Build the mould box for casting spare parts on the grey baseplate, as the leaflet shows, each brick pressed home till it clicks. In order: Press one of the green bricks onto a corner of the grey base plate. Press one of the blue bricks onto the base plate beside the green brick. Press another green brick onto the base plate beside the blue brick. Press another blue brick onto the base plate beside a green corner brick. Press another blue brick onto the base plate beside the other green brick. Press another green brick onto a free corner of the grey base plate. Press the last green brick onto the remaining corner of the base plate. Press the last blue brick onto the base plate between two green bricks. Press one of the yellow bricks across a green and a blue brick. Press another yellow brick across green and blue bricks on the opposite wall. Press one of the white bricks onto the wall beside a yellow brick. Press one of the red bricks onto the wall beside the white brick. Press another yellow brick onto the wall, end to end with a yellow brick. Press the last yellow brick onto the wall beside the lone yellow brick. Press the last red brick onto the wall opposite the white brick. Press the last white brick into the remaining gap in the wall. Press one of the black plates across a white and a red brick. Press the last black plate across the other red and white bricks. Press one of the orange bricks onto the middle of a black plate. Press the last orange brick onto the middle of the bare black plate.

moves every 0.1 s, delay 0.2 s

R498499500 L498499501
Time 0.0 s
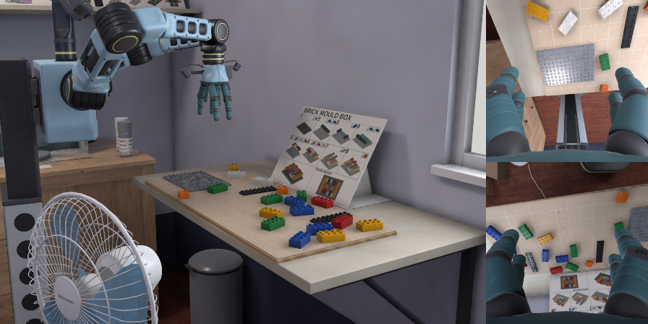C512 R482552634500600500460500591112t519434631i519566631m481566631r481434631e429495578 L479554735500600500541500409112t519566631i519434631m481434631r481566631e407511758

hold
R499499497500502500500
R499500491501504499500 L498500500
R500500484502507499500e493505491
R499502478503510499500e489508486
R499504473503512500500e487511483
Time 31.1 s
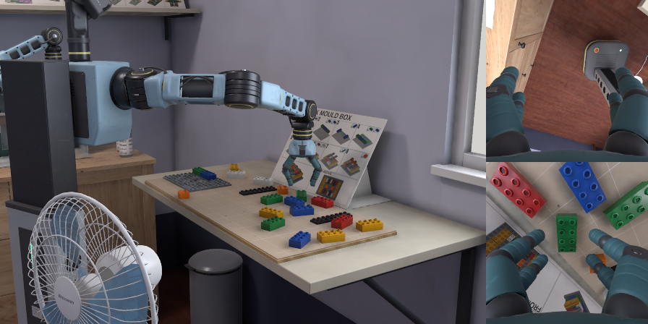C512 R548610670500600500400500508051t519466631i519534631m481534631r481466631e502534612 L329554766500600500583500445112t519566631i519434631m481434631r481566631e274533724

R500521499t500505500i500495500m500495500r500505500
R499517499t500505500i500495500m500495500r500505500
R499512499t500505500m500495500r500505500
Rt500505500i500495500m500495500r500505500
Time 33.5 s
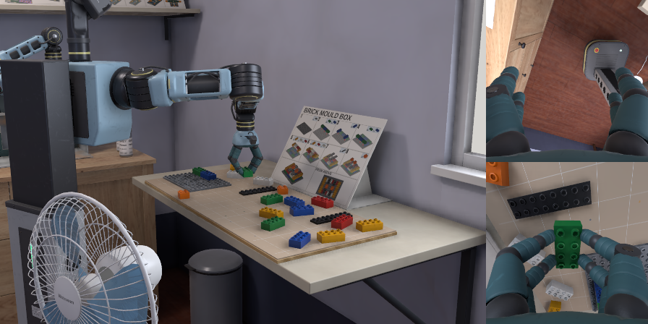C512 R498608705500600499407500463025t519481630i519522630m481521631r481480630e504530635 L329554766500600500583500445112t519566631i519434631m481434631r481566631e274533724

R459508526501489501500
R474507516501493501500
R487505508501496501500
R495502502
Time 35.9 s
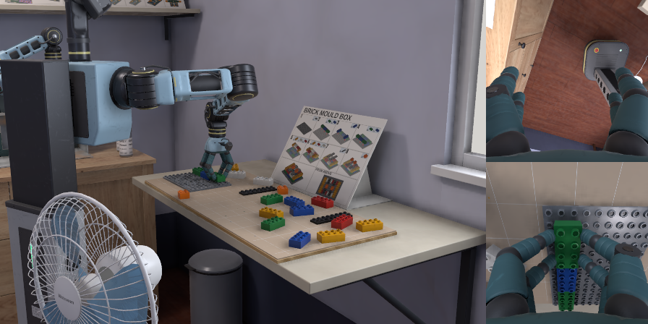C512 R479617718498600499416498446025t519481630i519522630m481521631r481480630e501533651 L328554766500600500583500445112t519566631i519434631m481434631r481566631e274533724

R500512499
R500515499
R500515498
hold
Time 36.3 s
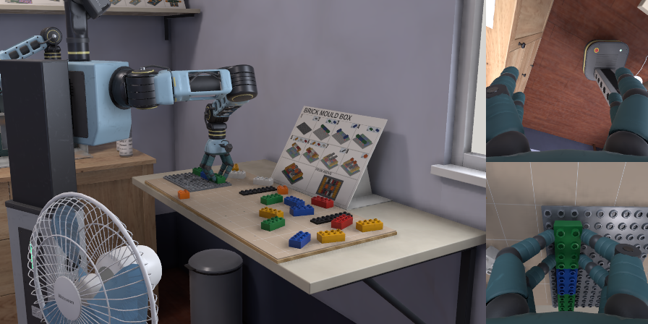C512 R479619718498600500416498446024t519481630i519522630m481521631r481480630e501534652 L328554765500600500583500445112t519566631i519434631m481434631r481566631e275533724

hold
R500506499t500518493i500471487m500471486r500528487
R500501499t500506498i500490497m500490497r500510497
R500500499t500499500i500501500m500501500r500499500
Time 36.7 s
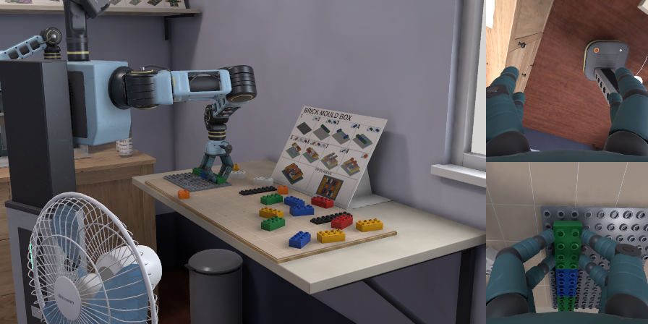C512 R479619718498600500416498446025t519480630i519521630m481520630r481479630e501534652 L328554765500600500583500445112t519566631i519434631m481434631r481566631e275533724

R500499499t500497500i500503500m500503500r500497500
R501491498t500495500i500505500m500505500r500495500
R503481495t500487501i500512500m500512500r500488500
R514473484
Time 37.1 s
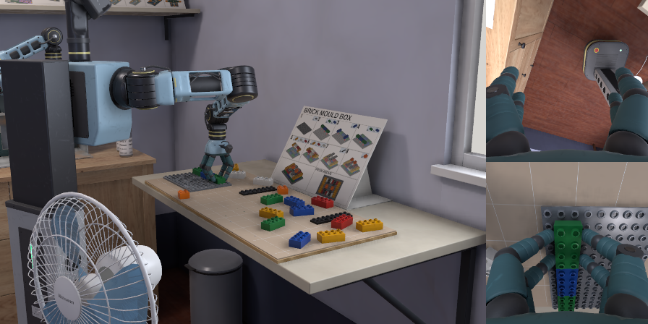C512 R479618718498600499416498446031t519477630i519525630m481524631r481476630e501533651 L329554766500600500583500445112t519566631i519434631m481434631r481566631e275533724

R526472470t500492501i500507501m500508500r500492501
R538477458500501500500
R546484449e506496441
R551492445e502500438
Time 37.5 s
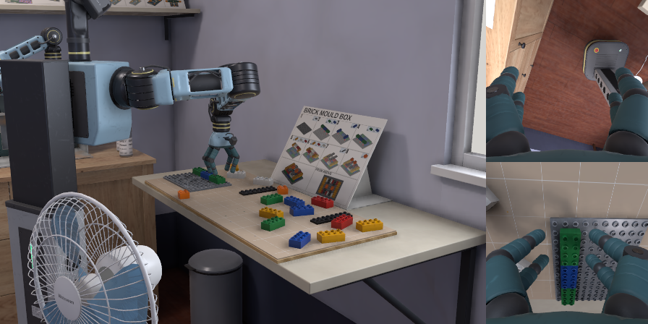C512 R486609711498600500416498446052t519466631i519534631m481534631r481466631e503530639 L328554766500600500583500445112t519566631i519434631m481434631r481566631e274533724

R552496443500500499500
R552499443
R552499443499501499500
R552500443499501499500
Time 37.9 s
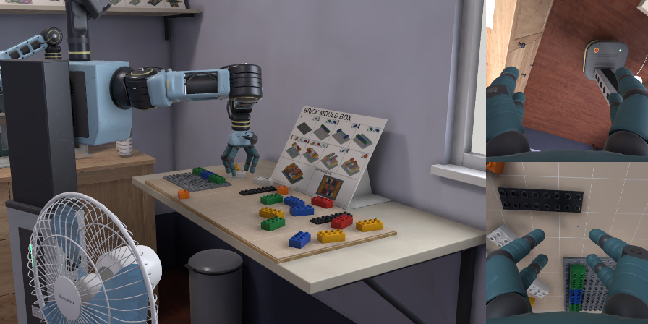C512 R504607692499600501416499446052t519466631i519534631m481534631r481466631e503531618 L329554766500600500583500445112t519566631i519434631m481434631r481566631e274533724

R552501443
R552501442
R552502443499501499500
R549503446
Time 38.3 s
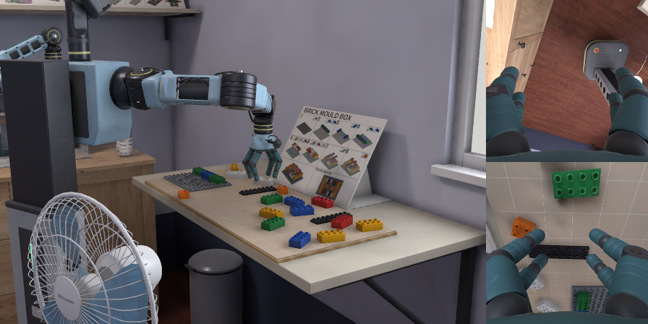C512 R522607673499600501415500447052t519466631i519534631m481534631r481466631e498535602 L329554766500600500583500445112t519566631i519434631m481434631r481566631e274533724

R544505451
R534507461
R524508473
R513506484
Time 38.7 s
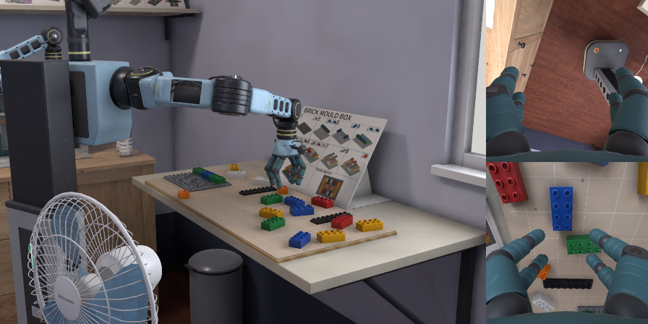C512 R537609656499600501415499447052t519466631i519534631m481534631r481466631e494537595 L329554766500600500583500445112t519566631i519434631m481434631r481566631e274533724

hold
R501500497
R500499499500500499500
hold
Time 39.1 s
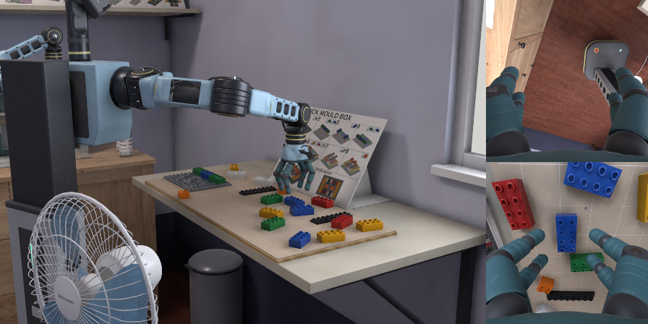C512 R541610652499600500415500447052t519466631i519534631m481534631r481466631e494537594 L329554766500600500583500445112t519566631i519434631m481434631r481566631e275533724

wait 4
R498499500
hold
hold
hold
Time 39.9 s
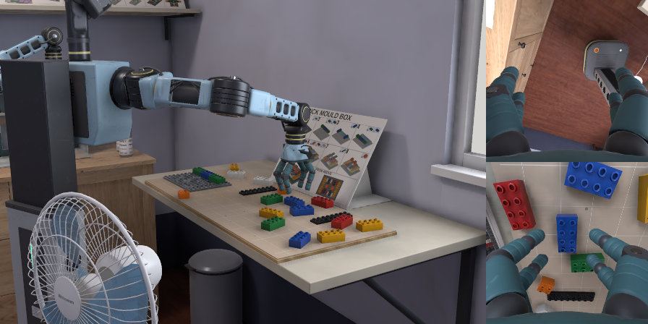C512 R541610653500600500415500447052t519466631i519534631m481534631r481466631e494537594 L329554766500600500583500445112t519566631i519434631m481434631r481566631e274533724

R499509500t500505500i500495500m500495500r500505500
R499519500
R499523500t500505500i500495500r500505500
R500522499t500505500i500495500m500495500r500505500
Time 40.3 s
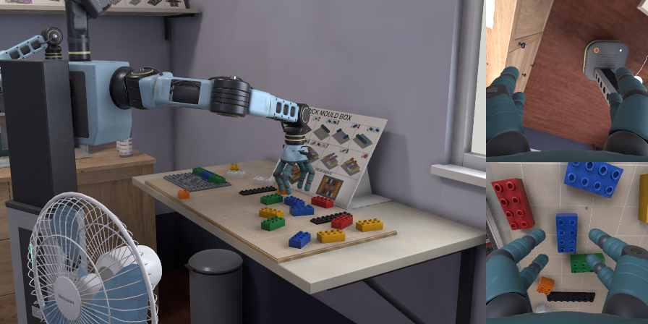C512 R541613653500600500415500447046t519469631i519532631m481531631r481468631e495537595 L329554766500600500583500445112t519566631i519434631m481434631r481566631e275533724

R500516499t500505500i500494500m500495500r500505500
R499511499t500505500i500494500r500505500
R499506499t500505500i500494500m500495500r500506500
Rt500505500i500494500m500496500r500506500
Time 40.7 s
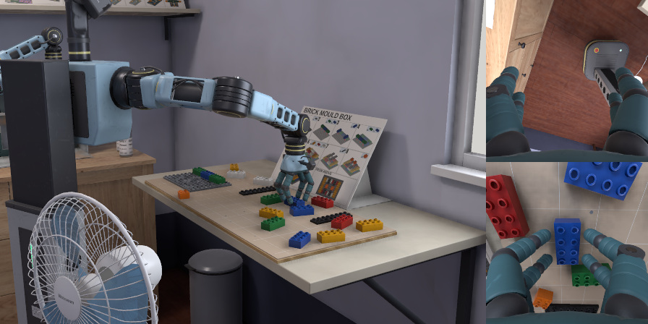C512 R541619653500600500415500447035t519475631i519526631m481526631r481474631e496537597 L329554766500600500583500445112t519566631i519434631m481434631r481566631e274533724

Rt500505500i500494500m500496500r500506500
Rt500499500i500499500m500496501r500506500
Rt500504499i500492498m500494499r500507498
R499500499t500515494i500476490m500479492r500522491
Rt500524489i500464481m500466483r500534482
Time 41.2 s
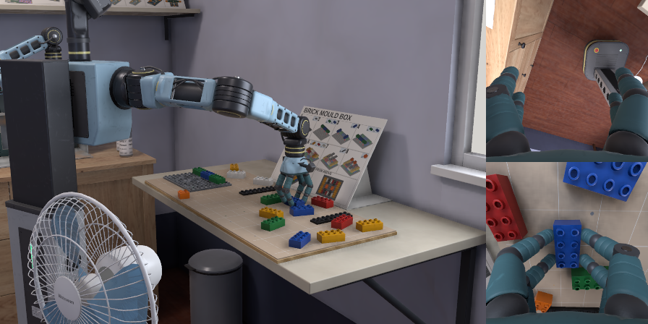C512 R541620653500600500415500447029t519478631i519523632m481523631r481478632e496537597 L329554766500600500583500445112t519566631i519434631m481434631r481566631e274533724

Rt500526488i500461478m500462479r500538478
Ri500461478
R499500499
hold
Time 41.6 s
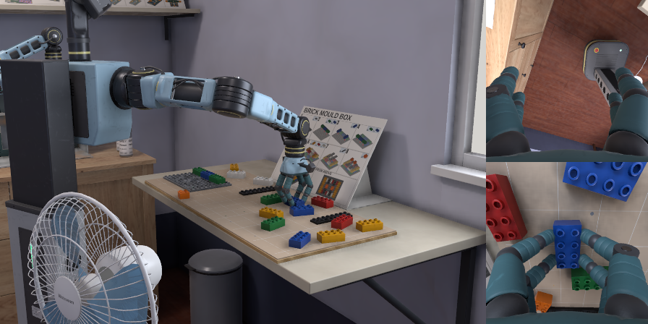C512 R541620653500600500415500447025t519480630i519521631m481521631r481480631e496537597 L329554766500600500583500445112t519566631i519434631m481434631r481566631e274533724

hold
R498490500500498500500
R494479504500494500500
R481472517500487500500
R467471532500481500500
R454477545500476500500
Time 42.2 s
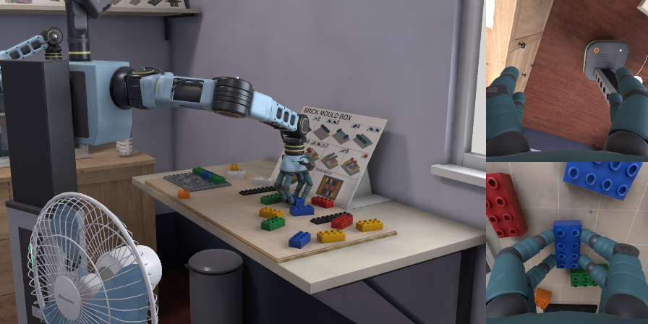C512 R539616654500600500417500444025t519480630i519521631m481521631r481480631e495537596 L329554766500600500583500445112t519566631i519434631m481434631r481566631e274533724

R446484552500474500500
R442491555500472501500
R440496556500472501500
R440499556500472501500
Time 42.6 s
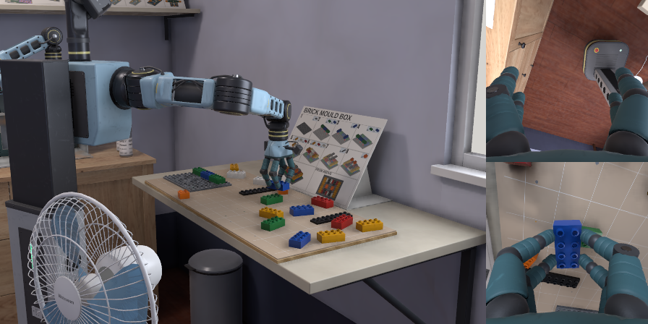C512 R524609669501600500436500423025t519480630i519521631m481521631r481480631e498536601 L329554766500600500583500445112t519566631i519434631m481434631r481566631e275533724

R439500557500472501500
R439500557500472501500
R439500557500472501500e508481567 Le501500500
R439500557500472501500e503479571
